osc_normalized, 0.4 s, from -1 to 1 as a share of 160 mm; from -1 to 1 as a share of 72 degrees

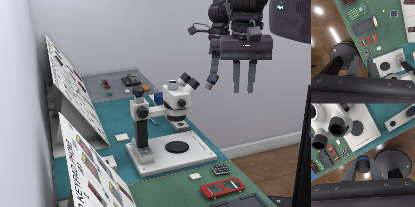R 392 -22 237, 22 19 -96, -42 -87 -27, 31. L 465 268 310, -1 0 -100, 88 -47 0, 20. Base. Camera 888 914 595, -28 -88 -39, -95 32 -4

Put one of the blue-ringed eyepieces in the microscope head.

[0.233, 0.332, 0.339, -0.002, -0.167, 0.000, 1.00, 0.000, 0.002, -0.001, 0.000, 0.000, 0.000, 0.63, 0.000, 0.000, 0.000]
